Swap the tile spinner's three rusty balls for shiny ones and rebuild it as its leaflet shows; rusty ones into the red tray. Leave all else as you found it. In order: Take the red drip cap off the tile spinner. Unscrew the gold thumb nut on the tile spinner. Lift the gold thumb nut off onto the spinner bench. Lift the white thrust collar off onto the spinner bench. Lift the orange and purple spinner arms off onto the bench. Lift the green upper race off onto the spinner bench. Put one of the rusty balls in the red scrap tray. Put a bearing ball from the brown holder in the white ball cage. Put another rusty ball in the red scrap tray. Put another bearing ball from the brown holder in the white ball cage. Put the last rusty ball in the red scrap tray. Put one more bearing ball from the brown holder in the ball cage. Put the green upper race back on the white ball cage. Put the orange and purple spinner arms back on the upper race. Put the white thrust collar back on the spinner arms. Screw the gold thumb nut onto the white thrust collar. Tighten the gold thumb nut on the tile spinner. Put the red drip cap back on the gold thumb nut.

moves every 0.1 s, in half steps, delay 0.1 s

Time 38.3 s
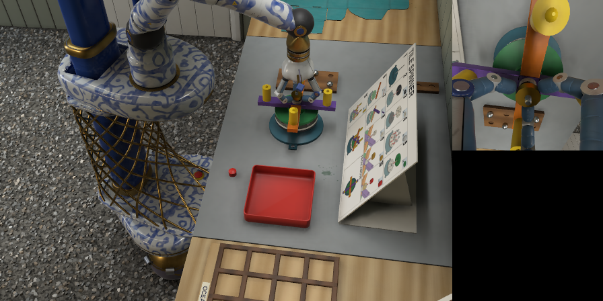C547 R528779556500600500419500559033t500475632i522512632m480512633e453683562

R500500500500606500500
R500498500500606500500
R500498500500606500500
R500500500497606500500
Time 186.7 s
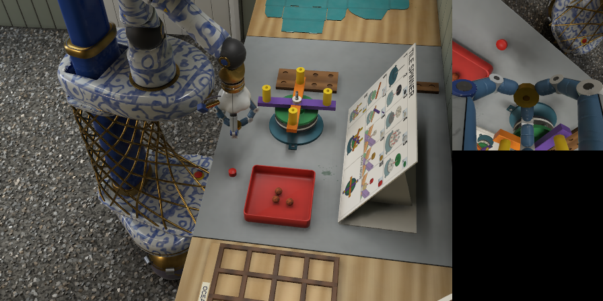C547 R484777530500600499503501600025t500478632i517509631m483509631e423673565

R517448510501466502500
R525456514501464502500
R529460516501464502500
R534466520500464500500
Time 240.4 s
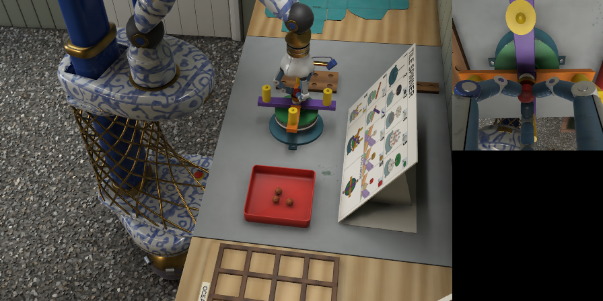C547 R528775556500600500433500426016t500483632i512508632m485508632e464677593

hold
R500498500t500505497i493494494m509496494
R500496500500498500500t500501499i498499499m502499499
Rt500499500i501500500m499500500
R500498500500498500500t500499500i501501500m499501500
Rt500498500i501501500m499501500
R499496498t500497499i502501499m498501499
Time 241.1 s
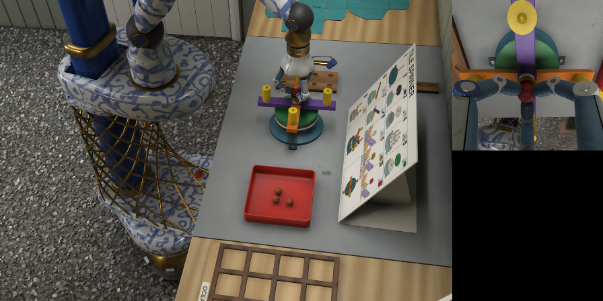C547 R528775556500600500434500425020t500481632i514509633m483509632e464677593

R499474498t500492500i509504500m494504500
R500450500t500488501i513507500m489506500
R498426501t500487506i516509507m486509508
R494410502501496502500t500485513i516509513m485509514
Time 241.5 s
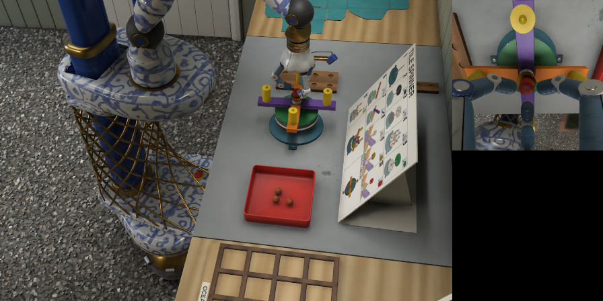C547 R528769556501600500434500425035t500473632i521512632m478512632e462675594

R479408508501490502500m489507511
R461416518501488502500
R439434529500488500500
R424454535501490502500
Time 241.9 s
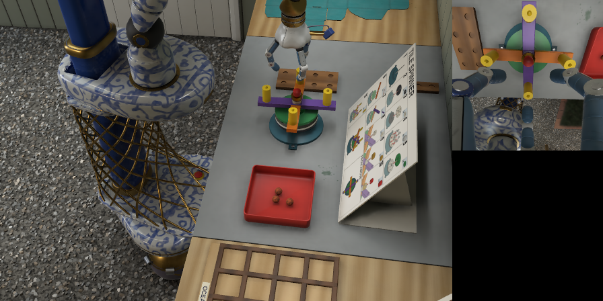C547 R523750558501600500438500421069t500459645i537522645m463521645e452670596

R415468539501490502500
R415476539501490502500t500498500
R424482535501492502500
R444488525501494502500t500499500
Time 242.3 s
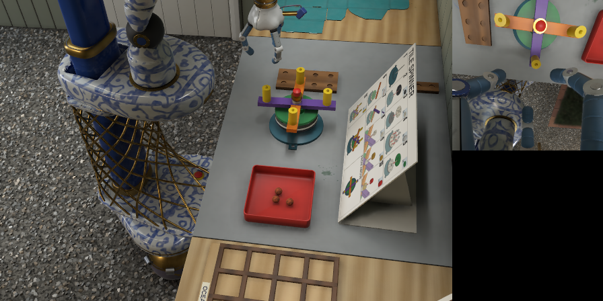C547 R506741566501600500445500417069t500458645i537522645m463522645e432664600

R471496514
hold
R500500500
hold
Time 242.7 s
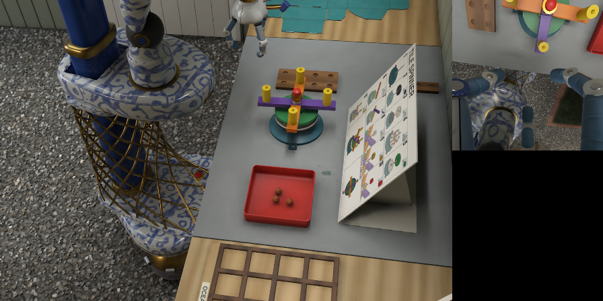C547 R498740569501600500447500415070t500457645i537522645m463522645e423664601

hold
hold
hold
hold
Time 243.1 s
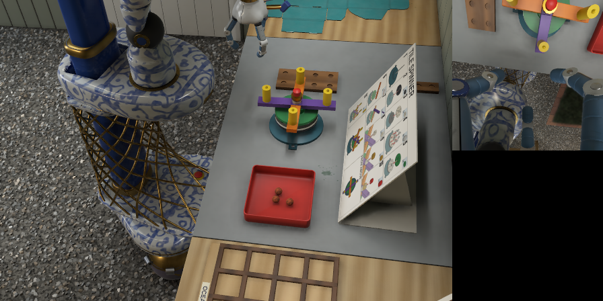C547 R498740569501600500447500415070t500457645i537522645m463522645e423664601

hold
hold
hold
hold
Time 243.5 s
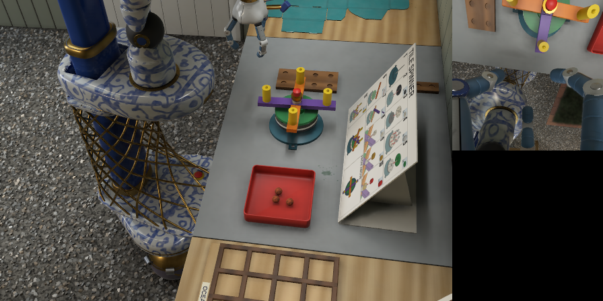C547 R498740569501600500447500415070t500457645i537522645m463522645e423664601

done
